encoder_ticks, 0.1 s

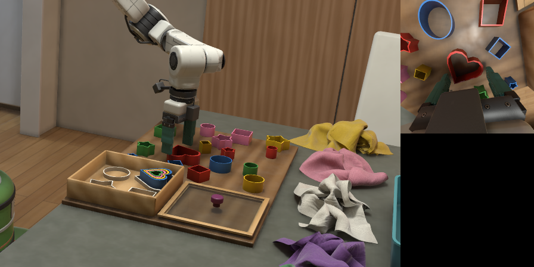R joints -70 49 102 103 -48 -90 -31, 696 16 57, 0 0 -100, -13 -99 0, 86. Torso joints 504. Base. Camera 1384 -1466 643, -37 87 -32, 90 42 11
1254,2609,3208,3223,1505,1023,1698,86,504,0,0,2048

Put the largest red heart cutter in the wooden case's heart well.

1249,2603,3225,3202,1512,1054,1707,76,504,0,0,2048
